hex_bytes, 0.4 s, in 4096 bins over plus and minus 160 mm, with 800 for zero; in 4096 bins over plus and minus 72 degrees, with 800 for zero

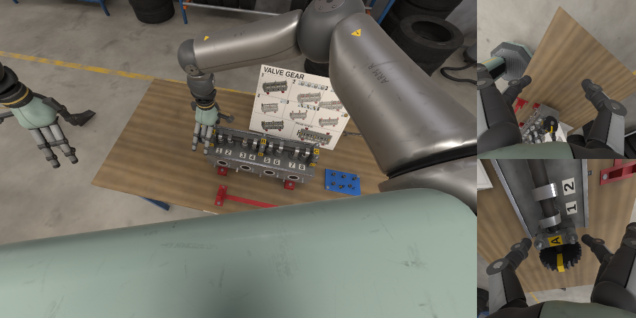R -100 591 412, 0 100 0, -36 0 -93, 83, tips 0 -51 145, 23 102 129, 0 49 147, -23 102 129. L -503 466 310, -1 100 0, -30 0 96, 83, tips 0 52 145, 23 -102 130, 0 -49 146, -23 -102 129. Base. Camera 780, 0 90 44, 100 0 0

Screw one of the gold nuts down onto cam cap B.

AD27936468038027B766B8008438008008008008007B8800800800800800800800800800800559800800800800800800800800800800800800800800800
